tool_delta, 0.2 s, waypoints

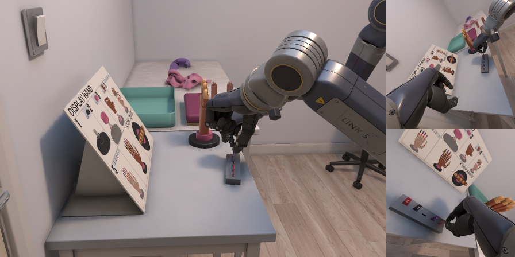R 125 431 922, -8 98 19, -98 -11 19, 0, tips 15 39 124, 17 50 125, 6 44 71, -10 41 62, -21 40 56. L 74 272 590, -10 98 17, 49 20 -85, 11, tips 15 -28 124, 15 -66 126, 6 -44 74, -10 -40 66, -21 -39 59. Base. Camera 494, 0 38 92, 100 0 0

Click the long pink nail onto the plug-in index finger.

R496503489500500500501t501510496i502490496m500500497r500500497l501500498 L500500500500500500499t500500500i500500500m500500499l500500500 B500500500
